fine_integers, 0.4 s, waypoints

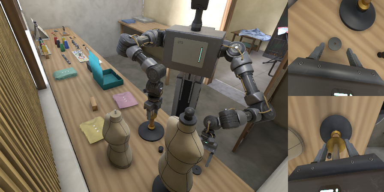R 508 -57 919, -1 -1 -100, -97 23 0, 55. L 602 264 830, 58 -2 -81, -4 -100 0, 72. Camera 1174 239 1582, -72 -38 -58, -49 87 2
50849,-5736,91865,19423,-24593,16,5544,60236,26448,83032,29839,-533,9539,7200

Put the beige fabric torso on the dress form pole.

50814,-5688,92202,19323,-24665,-9,6750,60226,26454,83038,29839,-530,9543,7200
